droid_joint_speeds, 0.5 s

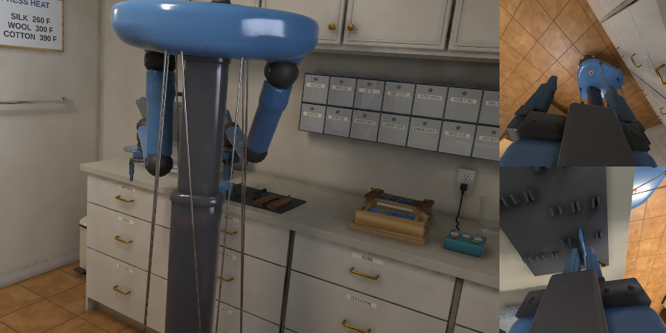R joints -28 25 78 0 -103 142, 525 21 85, 0 0 -100, -92 40 0, 16. L joints 30 -14 127 0 -113 -15, 300 342 92, 0 0 -100, 26 -97 0, 94. Torso joints 824. Base. Camera -1530 -348 591, 97 13 -21, 15 -99 9

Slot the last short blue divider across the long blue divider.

[0.00, 0.00, -0.08, 0.00, 0.07, 0.00, 0.83, 0.00, 0.00, 0.00, 0.00, 0.00, 0.00, 0.00, 0.000, 0.000, 0.000, 0.000]
